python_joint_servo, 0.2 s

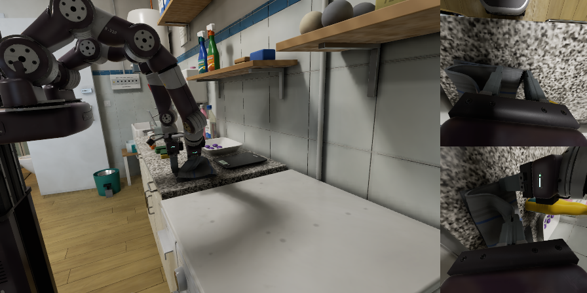R joints -2 47 53 58 78 46 -59, 485 -15 102, 9 70 -70, 8 70 71, 3. L joints -19 58 24 86 -7 12 18, 430 70 37, 1 2 -100, 14 99 3, 46. Torso joints 876. Camera 233 -906 357, 38 89 -24, 91 -41 -6
right.servo_j([-0.043, 0.814, 0.928, 1.007, 1.355, 0.797, -1.028])
right.gripper.move(0.003)
left.servo_j([-0.327, 1.018, 0.422, 1.497, -0.129, 0.205, 0.317])
left.gripper.move(0.046)
torso.move(0.876)

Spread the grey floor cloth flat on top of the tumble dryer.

right.servo_j([-0.042, 0.814, 0.929, 1.006, 1.356, 0.799, -1.030])
right.gripper.move(0.000)
left.servo_j([-0.326, 1.022, 0.422, 1.494, -0.130, 0.204, 0.318])
